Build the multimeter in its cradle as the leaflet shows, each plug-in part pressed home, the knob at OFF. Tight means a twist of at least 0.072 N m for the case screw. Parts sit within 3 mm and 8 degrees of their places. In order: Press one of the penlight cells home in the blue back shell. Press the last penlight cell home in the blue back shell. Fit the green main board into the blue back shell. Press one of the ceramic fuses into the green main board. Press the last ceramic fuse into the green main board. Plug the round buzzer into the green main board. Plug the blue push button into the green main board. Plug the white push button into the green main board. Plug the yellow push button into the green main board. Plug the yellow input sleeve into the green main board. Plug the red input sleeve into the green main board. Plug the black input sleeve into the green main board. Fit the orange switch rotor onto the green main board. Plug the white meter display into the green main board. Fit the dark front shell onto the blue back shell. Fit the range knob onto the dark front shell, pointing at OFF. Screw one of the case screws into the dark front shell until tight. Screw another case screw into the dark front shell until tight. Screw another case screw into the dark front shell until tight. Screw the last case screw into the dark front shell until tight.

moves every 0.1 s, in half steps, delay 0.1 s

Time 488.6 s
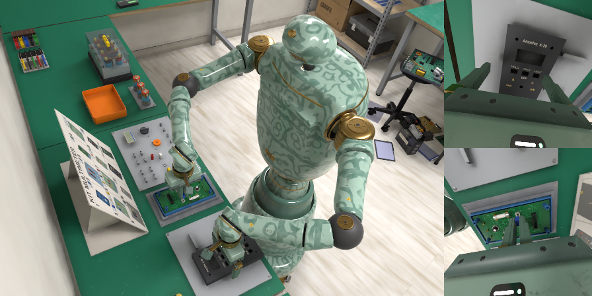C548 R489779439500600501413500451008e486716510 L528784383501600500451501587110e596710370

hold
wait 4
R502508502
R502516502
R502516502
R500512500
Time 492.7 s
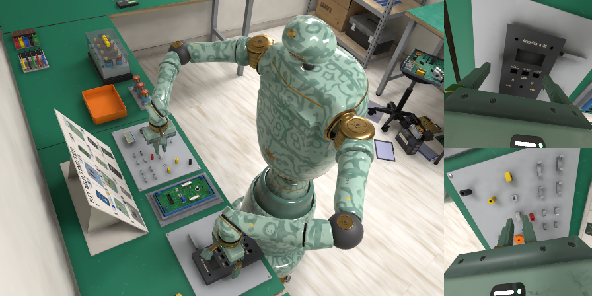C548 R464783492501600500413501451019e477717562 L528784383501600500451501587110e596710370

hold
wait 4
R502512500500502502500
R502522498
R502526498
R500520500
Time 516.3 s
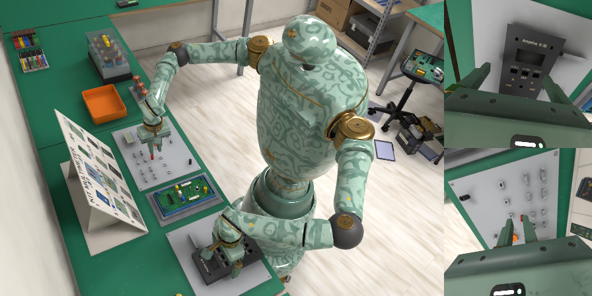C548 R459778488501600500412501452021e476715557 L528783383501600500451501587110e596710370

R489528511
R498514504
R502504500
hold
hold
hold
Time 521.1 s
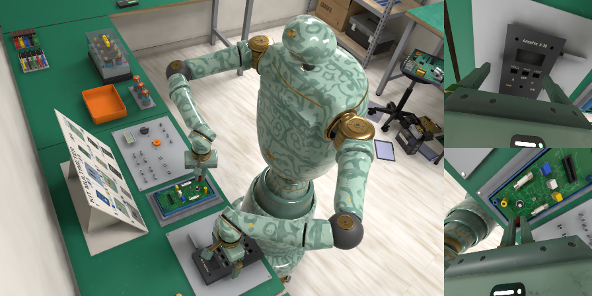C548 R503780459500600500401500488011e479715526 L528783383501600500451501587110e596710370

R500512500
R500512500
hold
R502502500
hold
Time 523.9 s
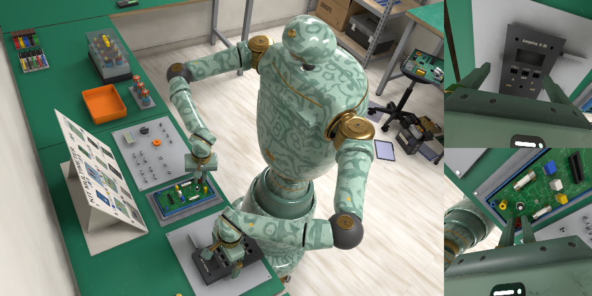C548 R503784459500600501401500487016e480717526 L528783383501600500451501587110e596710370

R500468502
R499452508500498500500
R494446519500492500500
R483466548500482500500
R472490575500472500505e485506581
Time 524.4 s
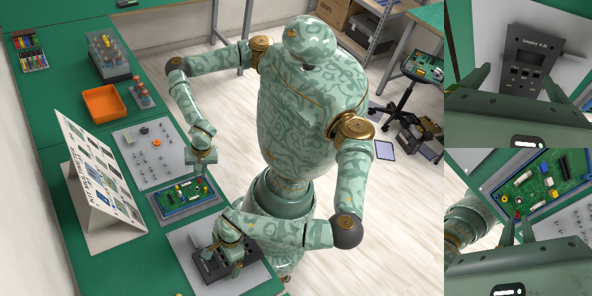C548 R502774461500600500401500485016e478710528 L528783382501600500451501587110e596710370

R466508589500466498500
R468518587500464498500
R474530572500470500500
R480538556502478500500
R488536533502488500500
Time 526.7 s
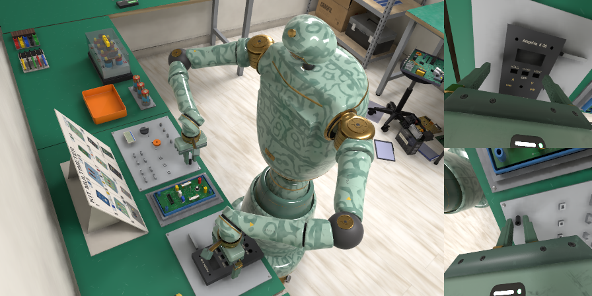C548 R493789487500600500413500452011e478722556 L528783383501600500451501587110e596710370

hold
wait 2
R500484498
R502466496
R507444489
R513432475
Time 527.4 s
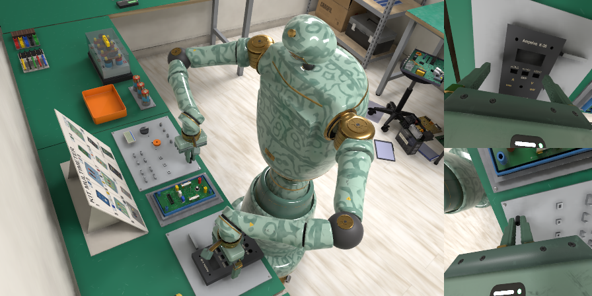C548 R493785486500600500413500452011e477719556 L528783383501600500451501587110e596710370

R522438448
R532454423
R538476410
R540496406
R535512417
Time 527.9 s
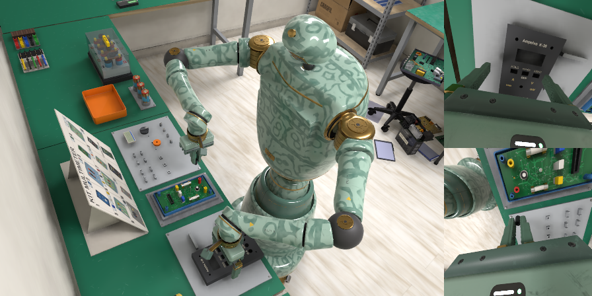C548 R500772470500600501413501452011e476711538 L528784382501600500451501587110e596710370

R529522433
R518528460
R508526481e510530485
R503516494e504522498
R500506500
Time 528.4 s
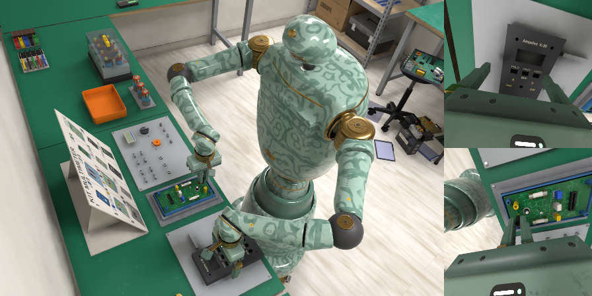C548 R506777455500600501413501452011e481715522 L528784383501600500451501587110e596710370

hold
hold
hold
hold
hold
R500508500
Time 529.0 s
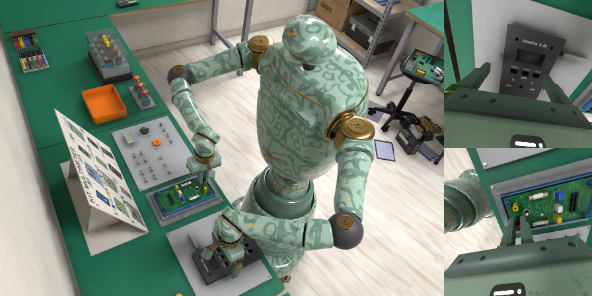C548 R506778455500600500413500452011e481716522 L528783383501600500451501587110e596710370

R500516502
R500516502
R500514500
R502514500
R502512500
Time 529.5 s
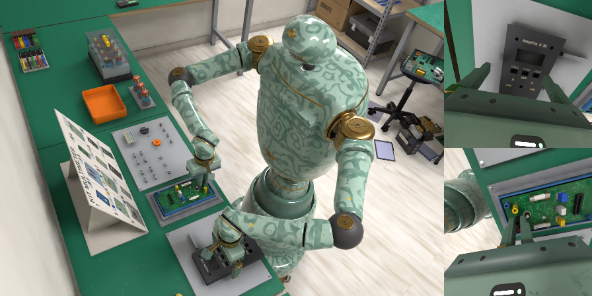C548 R506782455500600501413500452011e481719522 L528783383501600500451501587110e596710370

R500506500
hold
hold
R500508502
R500514502
R500518502
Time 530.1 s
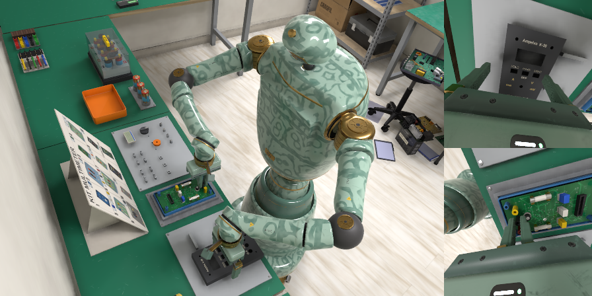C548 R506783455500600500413500451011e482720522 L528783383501600500451501587110e596710370

R500522500
hold
R500522502
hold
hold
R500510502
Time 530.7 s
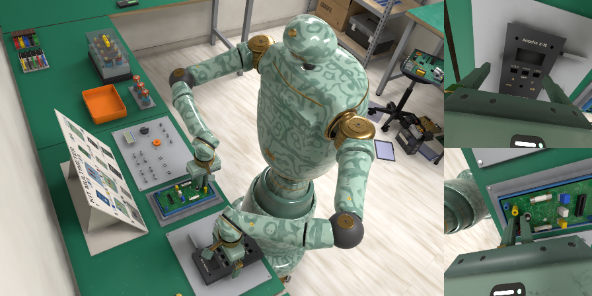C548 R506783455500600500413500451011e482720522 L528783383501600500451501587110e596710370

R500502502
R502498502
R502498502500500500510
R500498500500500500505
R500500500
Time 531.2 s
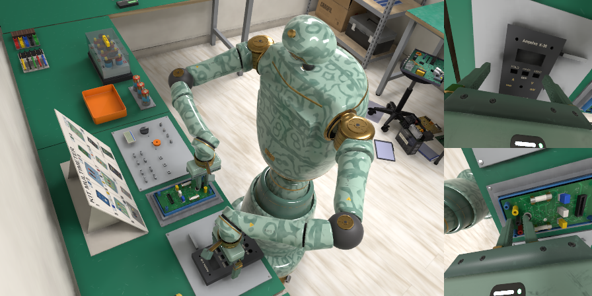C548 R506783455500600500413500451021e481720523 L528783383501600500451501587110e596710370

hold
hold
hold
R500484500
R500468502500502500500
R491458511500508500500
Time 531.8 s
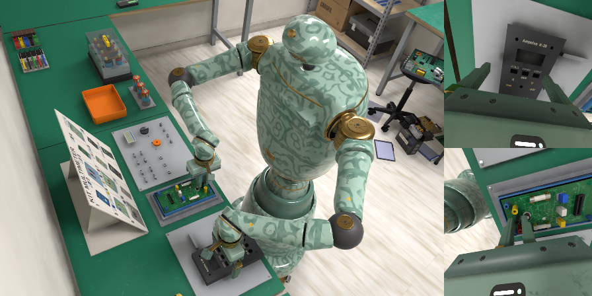C548 R506781455500600500413500452016e481719522 L528783383501600500451501587110e596710370

R479456526500518500500
R461468548500532500500
R445486566500546500526
R435498575500554500500
R435502575500554500500
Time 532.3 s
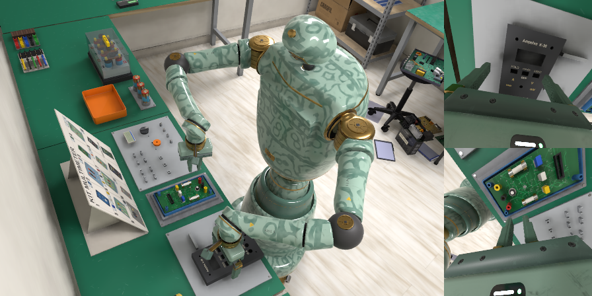C548 R496774467500600500402500478037e477711534 L528783383501600500451501587110e596710370

R435502575502554500500
R435502575502554500500
R435502575500554500500
R435502575500554500500
R435502575500554500500
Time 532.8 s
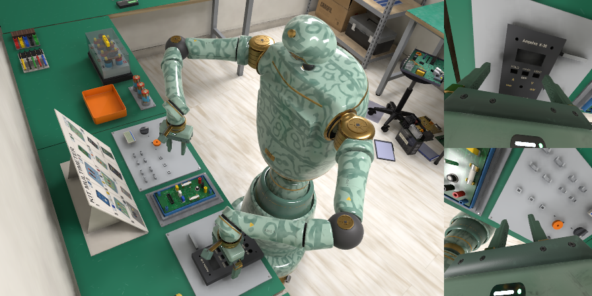C548 R478774487500600500404500529042e475708557 L528783383501600500451501587110e596710370

R435502575502554500500
R436508574502554500500
R440516570500550500500
R452530557500540500500
R466540539500528500500
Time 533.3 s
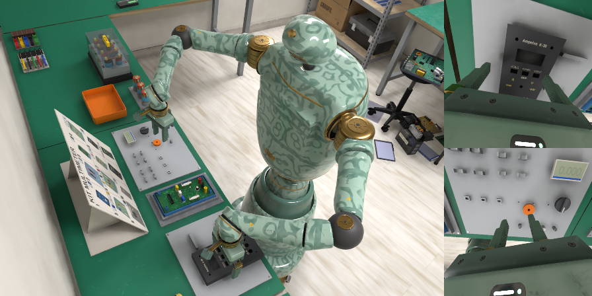C548 R461777507500600500430500571042e479707574 L528783383501600500451501587110e596710370

R484540520500514500500
R495528508500504502500
R500514502
hold
hold
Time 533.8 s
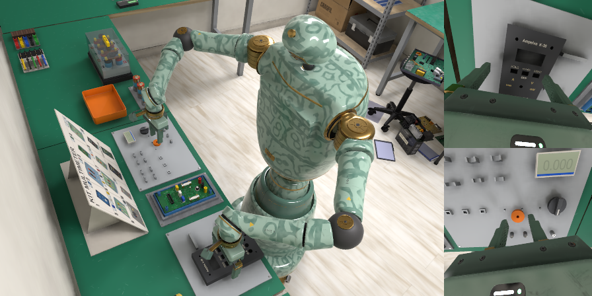C548 R458785511500600500437500577042e481711577 L528783383501600500451501587110e596710370

hold
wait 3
R500512500
R500522500502502500500
R502526500
R502522500
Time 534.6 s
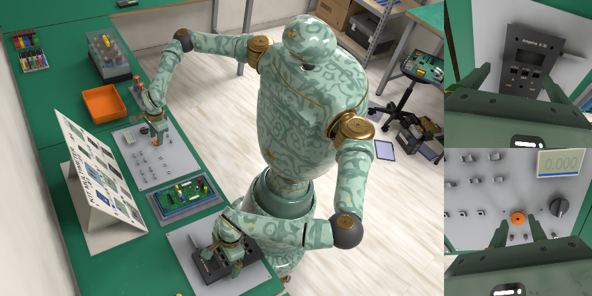C548 R458788511500600501437499578042e480712576 L528783383501600500451501587110e596710370

hold
R500502502
hold
R500500500500500500460
R502500500500500500460
R502498500500500500468
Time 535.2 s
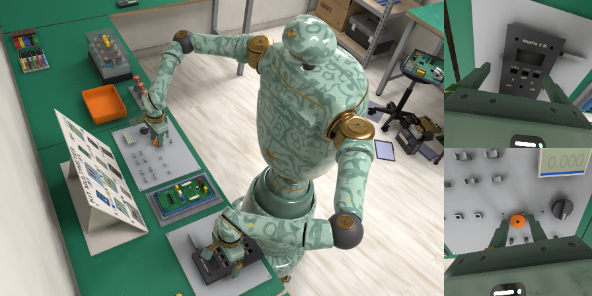C548 R458791511500600501437499578032e480713576 L528783383501600500451501587110e596710370

hold
hold
hold
R500484500
R502464498
R507442491
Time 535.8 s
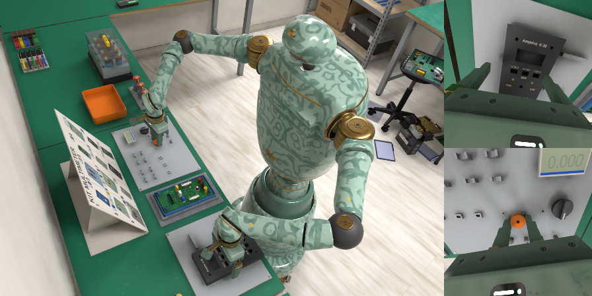C548 R458789511500600501437499578032e480713576 L528784383501600500451501587110e596710370

R515430477500502500500
R529438453500504498500
R546454427500506498500
R554474413500506500500
R556490408500506500500
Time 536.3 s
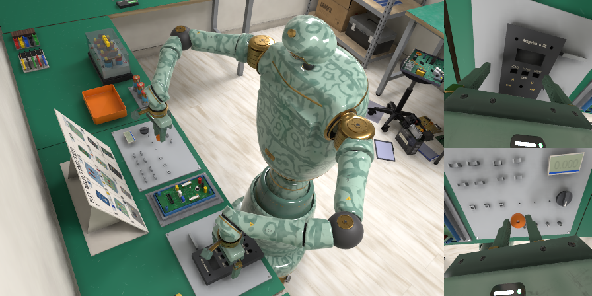C548 R464774501500600500440500580032e478706570 L528783383501600500451501587110e596710370

R556496408500508500500
R556498408500508500500
R558496408498508500500
R558496408498508500500
R556496410498506500500
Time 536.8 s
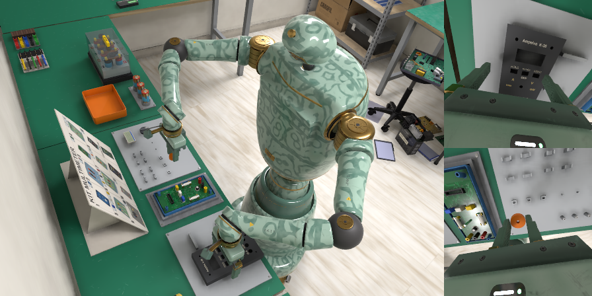C548 R479773476500600501446499584032e475705546 L528784383501600500451501587110e596710370

R556498412498506500500
R551500419498506500500
R544504430500506500500
R529510453
R517514474498502500500
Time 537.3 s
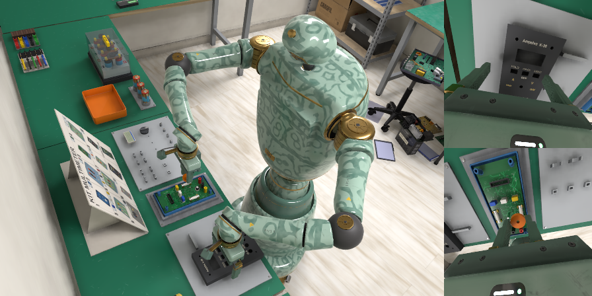C548 R493773453501600501451499587032e479705522 L528783383501600500451501587110e596710370

R507510491
hold
hold
R500498500
hold
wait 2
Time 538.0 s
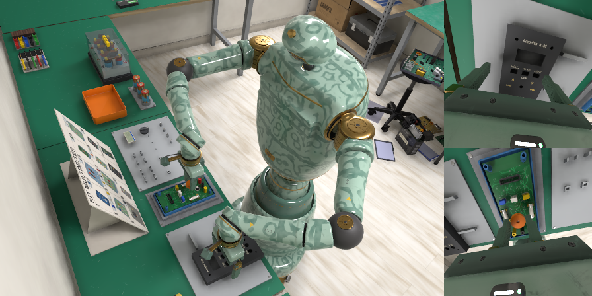C548 R495775449501600500452500588032e481706518 L528783383501600500451501587110e596710370

R500502502
R500506502500500502500
R502510500
R502510500
R502510500
R500510502
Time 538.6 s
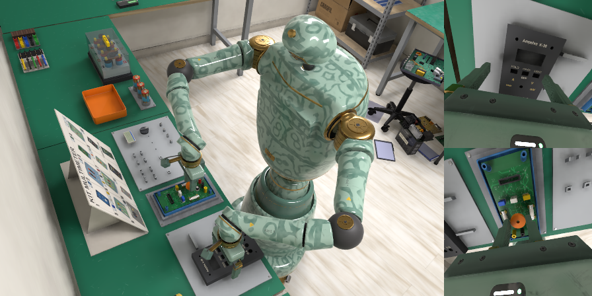C548 R495777449500600500452500588032e481707518 L528783383501600500451501587110e596710370

R500512502
R500512500
R502510500
R502508500
R502510500
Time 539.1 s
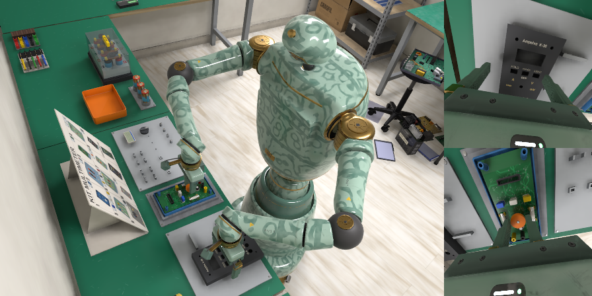C548 R495780449500600500452500588032e481709518 L528783383501600500451501587110e596710370

R500510500
R500510502
R500510502
R500510502
R502510500
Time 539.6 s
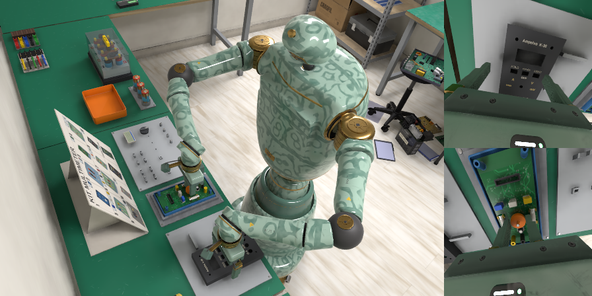C548 R495783449500600500452500588032e482711518 L528783383501600500451501587110e596710370

R502510500
R500508500
hold
hold
R502500502500500500510
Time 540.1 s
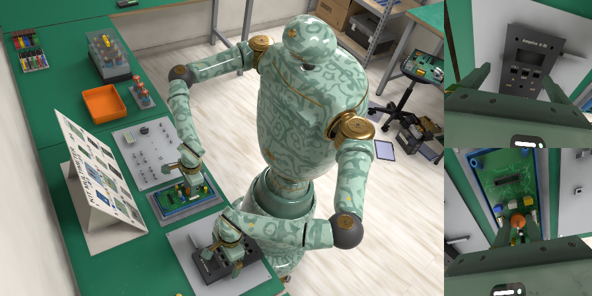C548 R495785449500600500452499588032e482713517 L528783383501600500451501587110e596710370

R502500502500500500503
hold
R500500500
hold
hold
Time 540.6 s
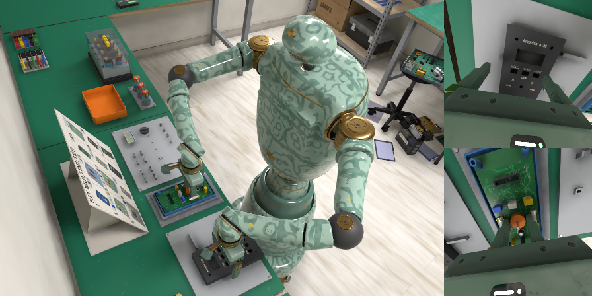C548 R495785449500600501452499588035e482713518 L528783383501600500451501587110e596710370

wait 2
R502484500
R500466502
R489452513
R475448525
R455464547
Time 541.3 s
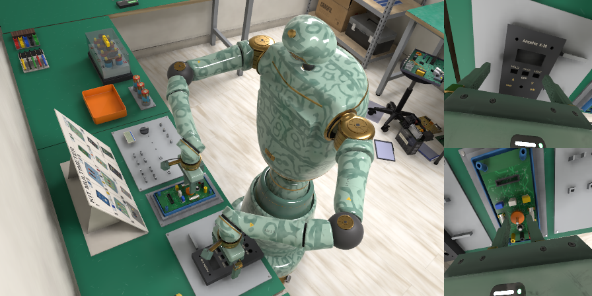C548 R494779450500600500452499588035e481709519 L528784382501600500451501587110e596710370

R437484566500500500540
R428496575
R423500576
R425500576
R425500576
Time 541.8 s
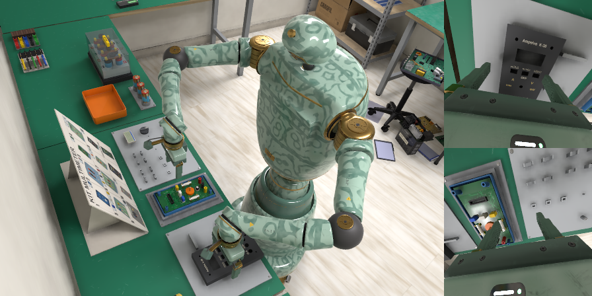C548 R477775467500600500452500588075e476706538 L528783383501600500451501587110e596710370

R425500576
R425500576500500500500
R425502576
R425502576
R426500574
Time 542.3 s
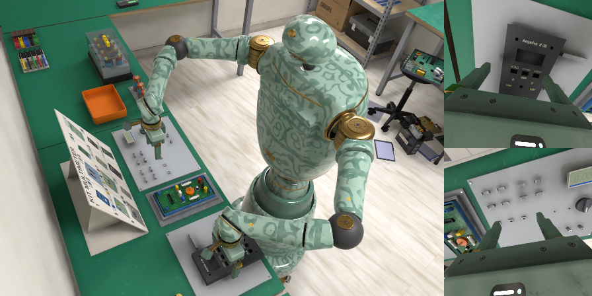C548 R457775488500600500452500588075e475707556 L528783383501600500451501587110e596710370

R426500574
R425504576
R428510573
R441526560
R457540546
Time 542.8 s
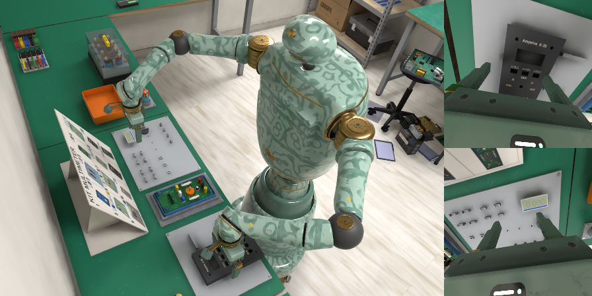C548 R436776508500600500452500588075e477709566 L528783383501600500451501587110e596710370

R475538525
R491530509
R500516500
hold
hold
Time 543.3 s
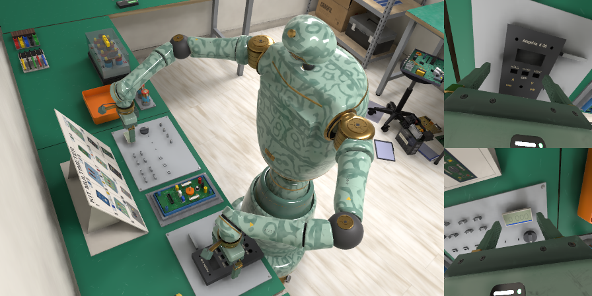C548 R430785515500600500452500588075e478713566 L528783383501600500451501587110e596710370

hold
R500500502
hold
hold
hold
R500508500
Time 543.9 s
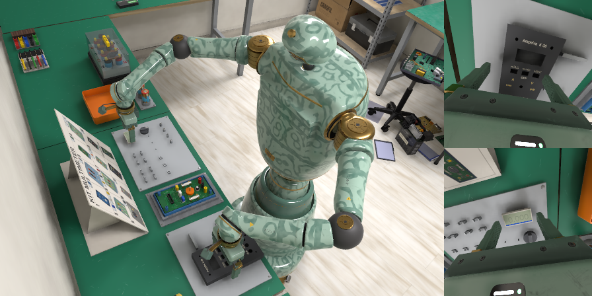C548 R430785515500600500452500588075e478713567 L528783383501600500451501587110e596710370

R500518500
R500520500
R502518500
hold
hold
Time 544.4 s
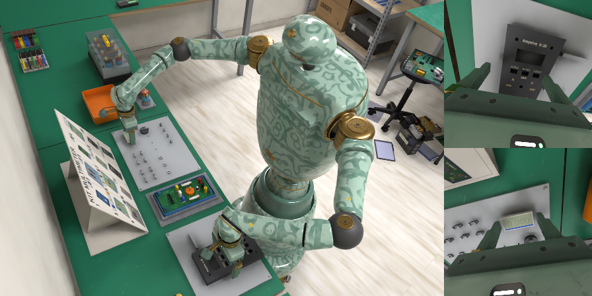C548 R430789515500600500452500588075e478715566 L528783383501600500451501587110e596710370

hold
R500500500500498500460
R500500500500498500460
R502498500500500500460
R502498502500502500490
R500498500500500500490
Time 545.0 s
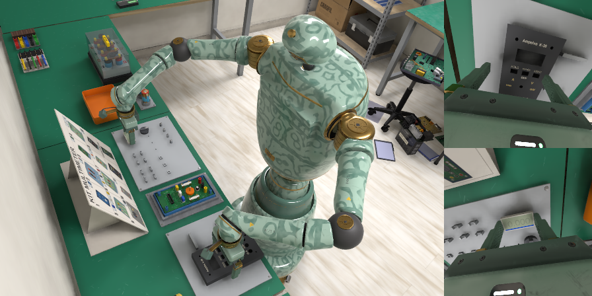C548 R430789515500600500451500587063e478715565 L528783383501600500451501587110e596710370

R500500500500500500490
hold
hold
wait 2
R502484500 L504490504
R502466498 L507482513
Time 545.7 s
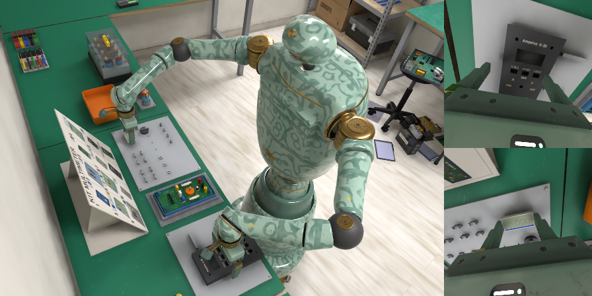C548 R430789515500600500452500587063e478715565 L528783383501600500451501587110e596710370

R507446489 L513486528
R517434476 L518498536
R531440453 L513510528
R546456433 L506516515
R555476421 L503512506
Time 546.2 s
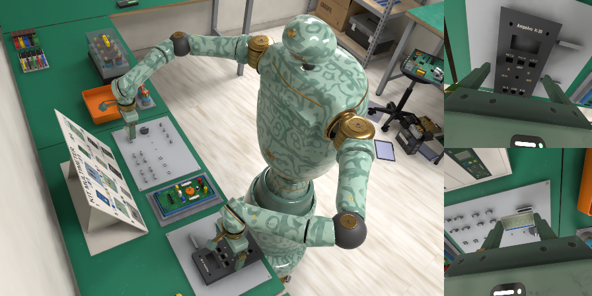C548 R434776509500600500452500588063e477709566 L530782389501600499451501587110e597709370

R557490416
R558498414
R558500414
R558500414
R557498416e499492434
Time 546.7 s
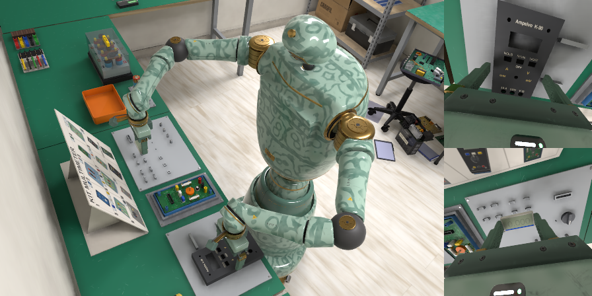C548 R448773486500600500452500587063e475708552 L531784390501600500451501587110e597710370

R557498416
R558498414
R558498414
R557498416
R557500416
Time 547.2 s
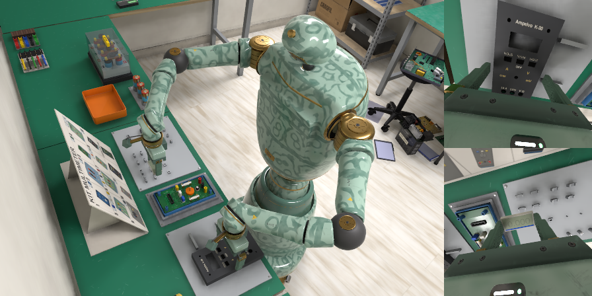C548 R464773462500600500452500588063e476707532 L531784390501600500451501587110e597710370

R555504417
R548514429
R538522444
R524524466
R512522485
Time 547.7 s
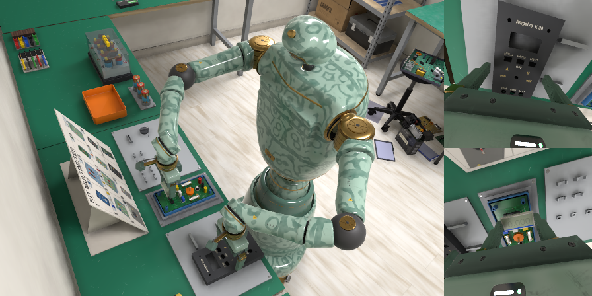C548 R477776442500600501452500587063e484709513 L531784389501600500451501587110e597710370

R504514496
R500504500
hold
hold
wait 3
R502508500
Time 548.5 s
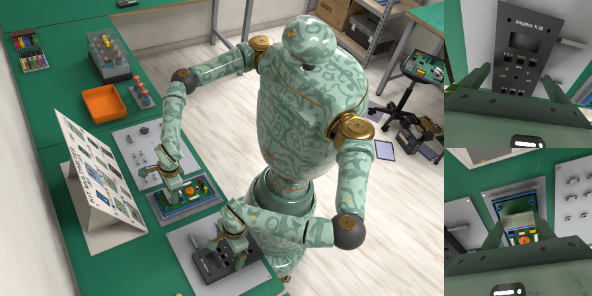C548 R478780440500600500452500587063e485711511 L531784389501600500451501587110e597710370

R502516502
R502518502
R500516502
R500514500
R502512500
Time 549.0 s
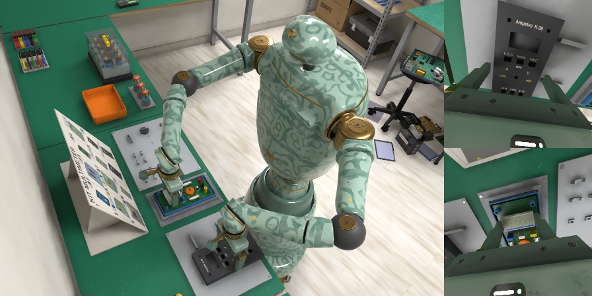C548 R478784440500600500452500587063e485714510 L531784389501600500451501587110e597710370

hold
hold
R502512500
R502516500
R502520500
R502524502
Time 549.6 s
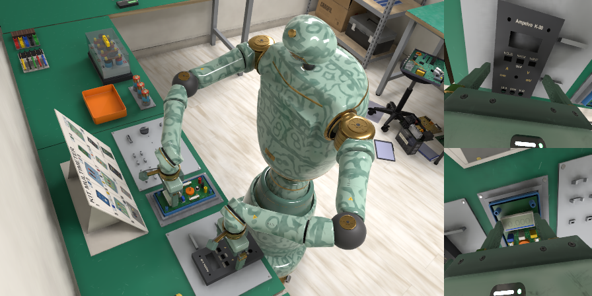C548 R478784440500600500452500587063e486714510 L531783390501600500451501587110e597710370

hold
hold
hold
R502510500 L498508498
R502500500 L498518498
R502498500 L498522500
